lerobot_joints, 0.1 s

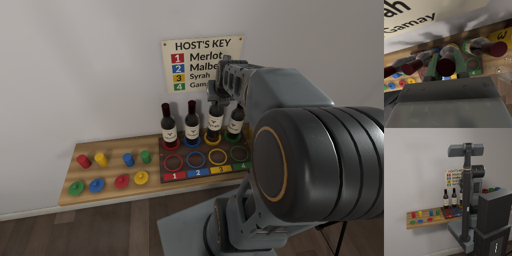R joints 19 -9 126 2 33 -3, 436 -125 258, 48 -15 -87, -29 -96 0, 28. Torso joints 464. Base. Camera 12 139 686, 59 -23 -77, -36 -93 0
{"j1.pos": 18.8, "j2.pos": -9.3, "j3.pos": 126.4, "j4.pos": 1.8, "j5.pos": 32.8, "j6.pos": -3.2, "grip.pos": 30, "t1.pos": 463.5, "forward.pos": 0.0, "left.pos": 0.0, "turn_left.pos": 0.0}

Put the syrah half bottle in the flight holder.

{"j1.pos": 18.9, "j2.pos": -8.0, "j3.pos": 128.1, "j4.pos": 2.0, "j5.pos": 30.2, "j6.pos": -3.5, "grip.pos": 1, "t1.pos": 463.8, "forward.pos": 0.0, "left.pos": 0.0, "turn_left.pos": 0.0}
